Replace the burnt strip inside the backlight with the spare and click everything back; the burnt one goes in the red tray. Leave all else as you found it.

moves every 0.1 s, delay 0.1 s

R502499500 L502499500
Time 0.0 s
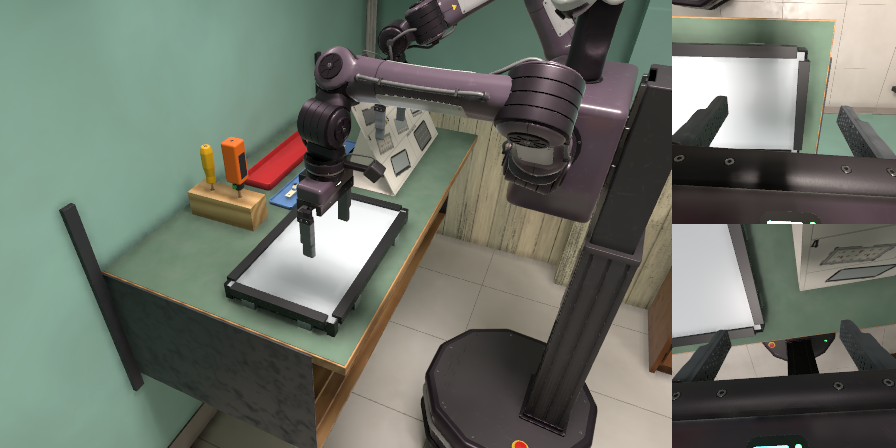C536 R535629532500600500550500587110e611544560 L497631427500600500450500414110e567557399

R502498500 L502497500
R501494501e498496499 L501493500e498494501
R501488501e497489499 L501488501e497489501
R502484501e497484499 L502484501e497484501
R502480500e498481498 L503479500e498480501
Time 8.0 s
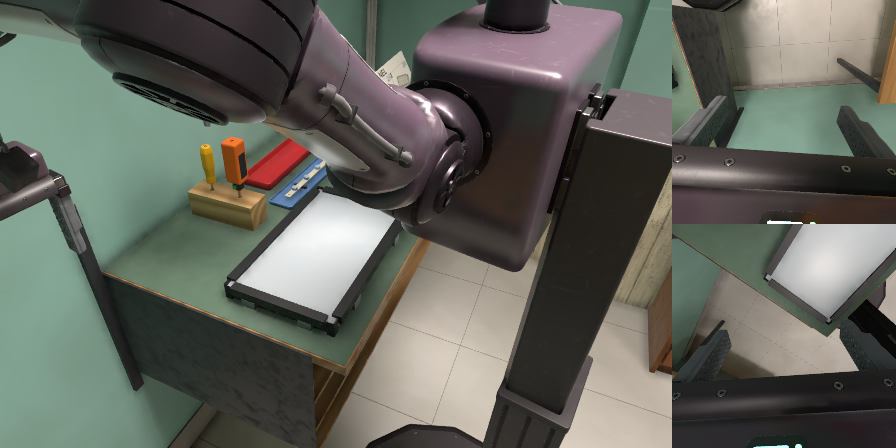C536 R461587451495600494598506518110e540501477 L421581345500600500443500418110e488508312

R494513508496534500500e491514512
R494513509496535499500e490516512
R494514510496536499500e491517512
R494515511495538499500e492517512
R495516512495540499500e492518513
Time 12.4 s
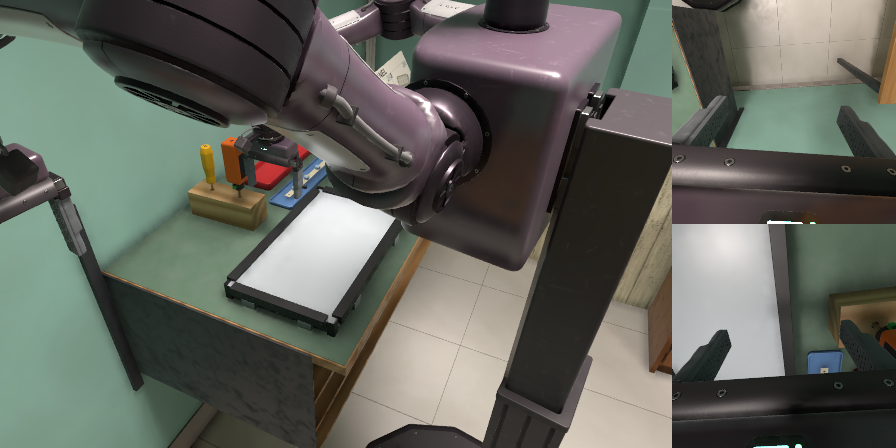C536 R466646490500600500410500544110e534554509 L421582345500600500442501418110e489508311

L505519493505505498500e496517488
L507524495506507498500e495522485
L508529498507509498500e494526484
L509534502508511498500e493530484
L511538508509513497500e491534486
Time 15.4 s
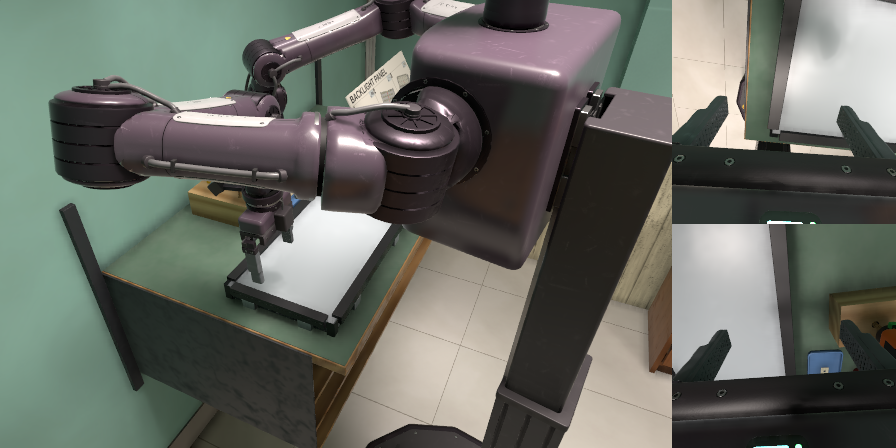C536 R467646490500600500410500544110e534554509 L472646429503600501540498592110e445550365

hold
hold
L501500499500500500500
hold
R501502500500500500460 L501502500500500500460
R501511500500500500460e495500496 L501510500500500500460
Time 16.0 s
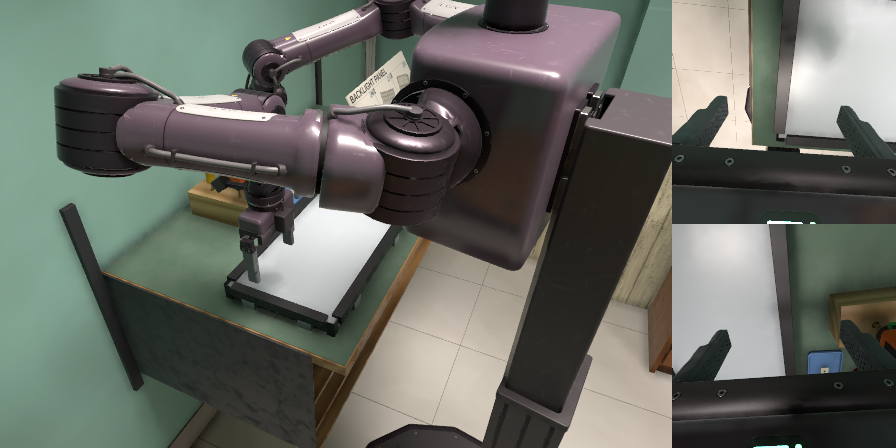C536 R467646490500600500410500544110e534554509 L471647429500600500544500590110e445548367

R501522499500500500460e492502494 L501521499500500500460
R501533499 L501533499
R501541499 L501541500
R501542500500500500460 L501542500501501501460
R501537500500500500460 L501536500501501501460
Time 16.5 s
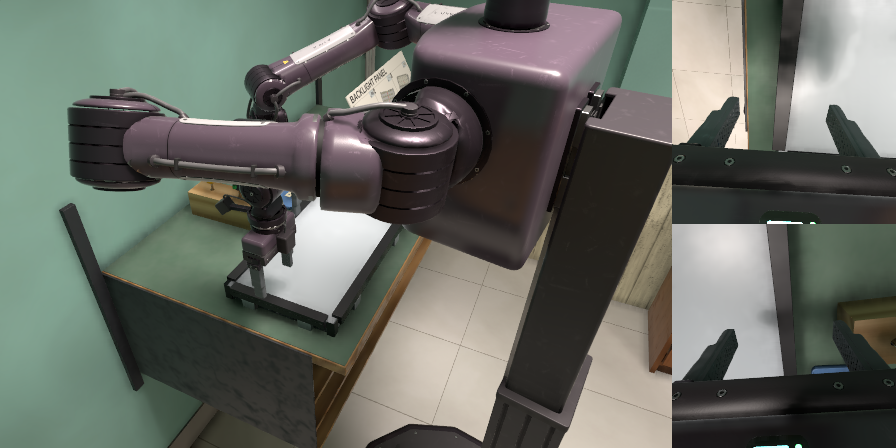C536 R467658489500600500410500544096e531559506 L471659428500600499544500590087e445556370

R502527499500500501461 L502527499500500500469
R502517499 L502517499
R502507499 L502507499
R501501500
L500499500
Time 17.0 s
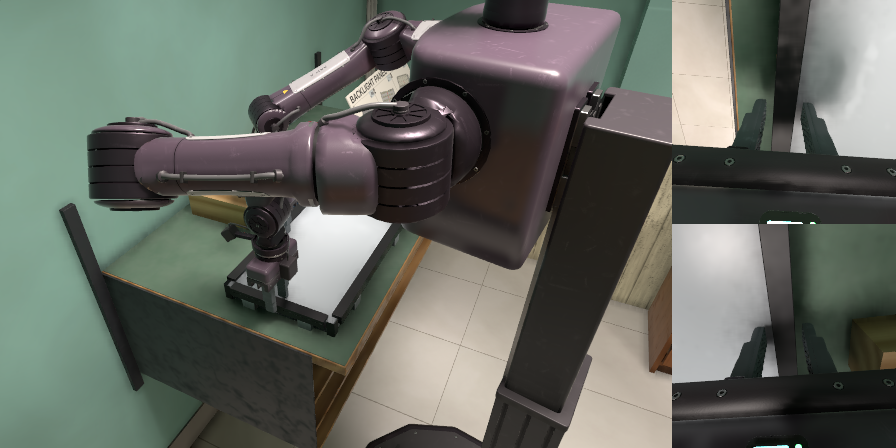C536 R466674490500600500410500544035e530567503 L471674429500600499545500590035e446564373

R501499499500500500465 L500499500501500500465
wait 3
R502499500
hold
hold
R502491500 L501493499
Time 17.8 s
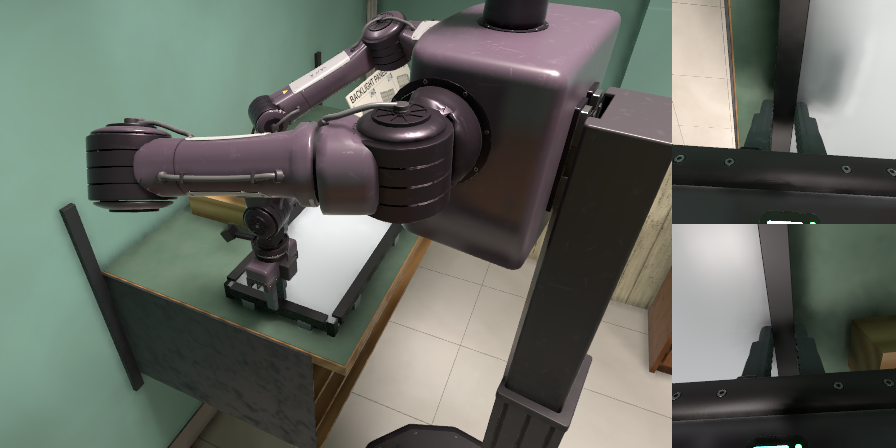C536 R466674490500600500410500544021e530567503 L471674429500600500545499590021e446564372

R502482500 L501486499e500490502
R505476500500502500500 L500480500500499500500
R511474501500504500500 L500478502499497500500
R523476505500508501500 L498481504499494500500
R536480508500512501500 L495486508500491500500
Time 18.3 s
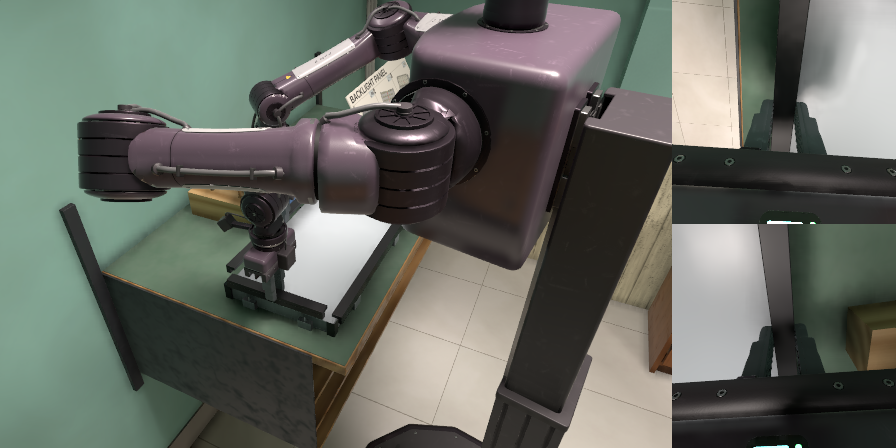C536 R468665490500600500412500547021e533562507 L471667429500600500543500590021e445559371

R544484510500514501500 L493491510500488500500
R548488511500515501500 L491494511500486501500
R548491513500513501500 L491497511500486501500
R547493516500511500500 L491499511500486500500
R545496520500507500500e541495513 L490500510500485500500
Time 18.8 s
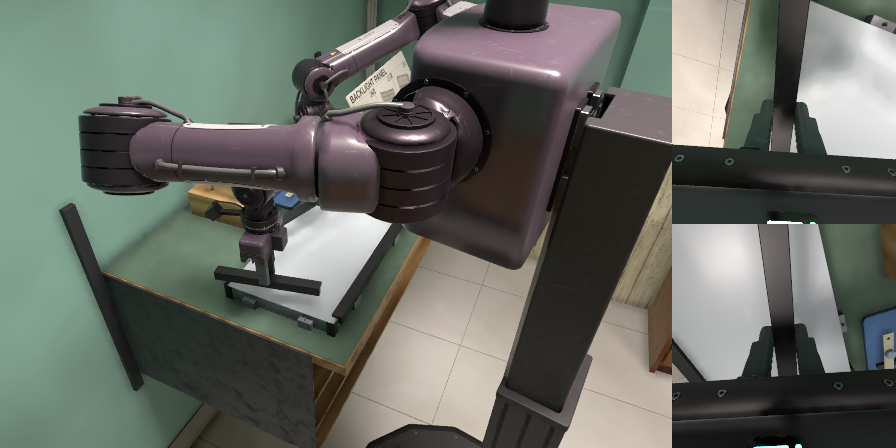C536 R489658495497600501425497566021e556559522 L467662434500600500523500597021e445558373

R544499523500504500500 L490500510500485500500
R543502526500501499500 L490499511501486500500
R542504528 L490499511501486500500
R541504528500498499500 L490499510500486500500
R541503528500498499500 L490499510500486500500
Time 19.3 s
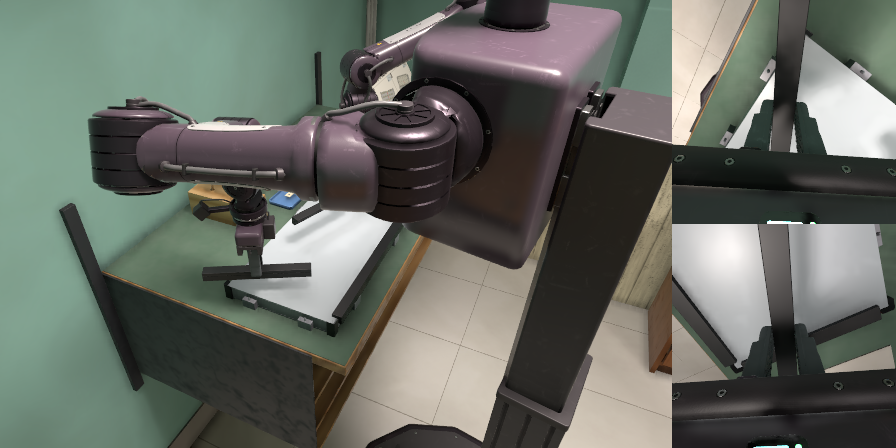C536 R516657510498600501431498573021e582557527 L460663441500600500492500600021e446560376

R541503529500498498500 L490499510500485501500
R540504530500498498500 L490499510500485501500
R539503531500497499500 L490499510500486500500
R538502531500496499500 L490500509500486500500
R537502533500496499500 L489500509500486500500
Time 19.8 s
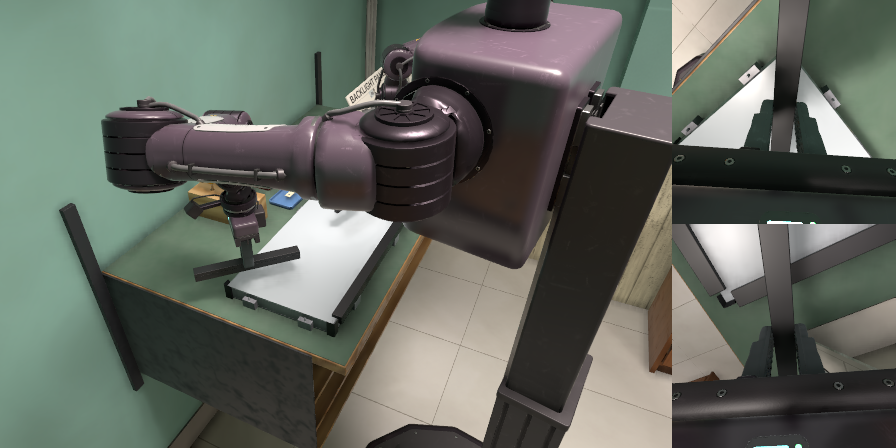C536 R536660525500600500428500570021e605558524 L455662447500600500467500595021e447562381

R535501535500495500500 L490499510501486500500
R534500536500494500500 L490499510501485500500
R533500536500494500500 L490499510500485500500
R533500536501494500500 L490499510500486500500e505501515
R533500537501494500500e504499498 L490499509500486501500e505501514
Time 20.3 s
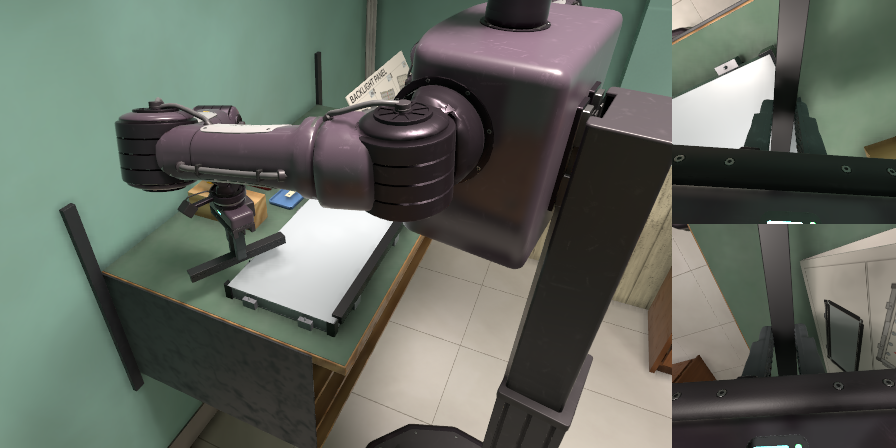C536 R558661548500600499421501561021e618558519 L449662454500600500440500580021e449565385

R533500537500495500500 L490499510500486501500e507503515
R533500537501495500500 L490500510500486500500
R534502536501494499500 L490502509501486500500
R532502536501494500500 L490503509501486500500
R529504533501494500500 L491506508500487500500
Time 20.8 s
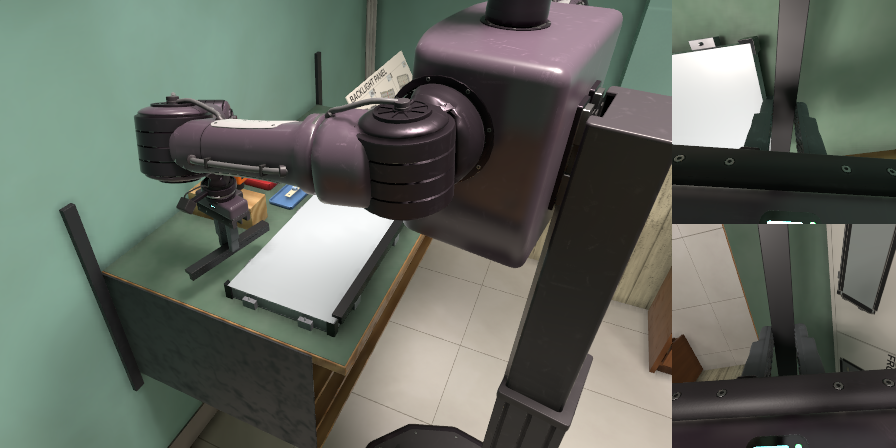C536 R576662569500600499415501552021e619558519 L443663460500600500421500561021e452566392

R527508529500495500500 L493509507500490500500
R522512523500496500500 L495514505501492501500
R516517516501497499500 L496521502500494501500
R508523507 L498524500500497500500
R503527501 L500524499
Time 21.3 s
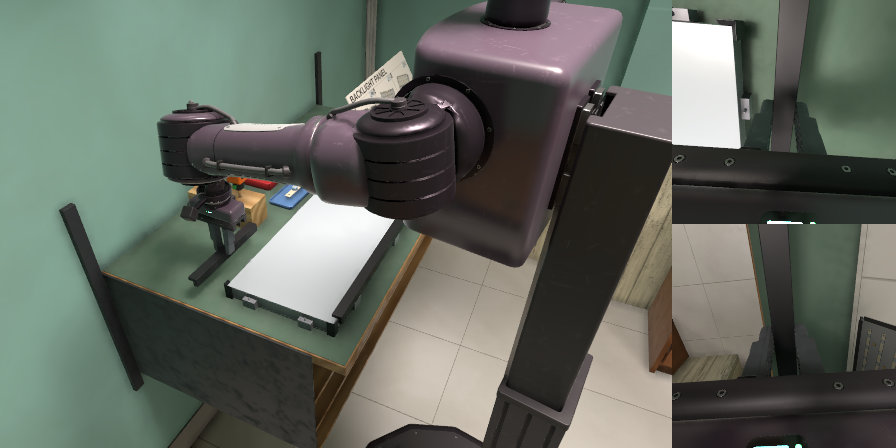C536 R589669585500600499410501544021e610561523 L439670464500600499411500545021e457572398

R501522498 L501519497
R500515498 L501512498
R500507498 L501505498
hold
L501500498
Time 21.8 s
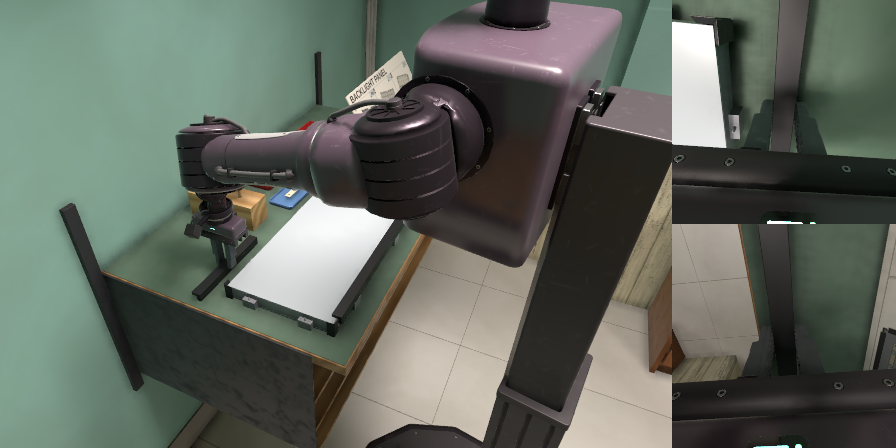C536 R590680585501600500410501544021e604566524 L439680464500600500410500544021e460577401

hold
R500500497500500500515 L501500498500500500515
R500500497500500500514 L501500498500500500514
hold
hold
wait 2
